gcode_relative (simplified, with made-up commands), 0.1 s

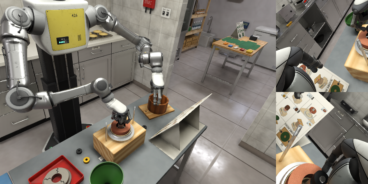R 601 -3 198, 6 2 -100, 93 35 6, 20, tips 16 26 122, 17 75 123, 7 48 68, -11 47 60. L 618 239 264, 0 0 -100, -82 57 0, 104, tips 9 10 133, 26 -113 135, 7 -113 135, -11 -43 72. Base. Camera 1096 -489 865, -53 64 -56, 72 68 10

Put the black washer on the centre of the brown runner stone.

T1 G91 G1 X0.1 Y0.0 Z12.5 A0.0 B0.2 C0.9 S23.6
T1 M100 (thumb) -0.6 -2.8 0.0
T1 M100 (index) -0.5 2.8 0.2
T1 M100 (middle) 0.0 0.0 1.0
T1 M100 (ring) 0.0 -0.5 1.0
